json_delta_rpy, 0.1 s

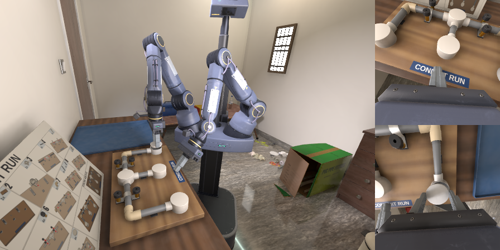R 317 -270 80, 0 0 -100, -83 -56 -1, 57. L 442 -123 35, 50 -46 -73, -67 -74 1, 0. Base. Camera 1032 40 478, -91 -19 -36, -22 97 4

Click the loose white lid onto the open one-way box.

{"right": {"position": {"x": -1.3, "y": -0.6, "z": -0.9}, "grip": 0.43}}
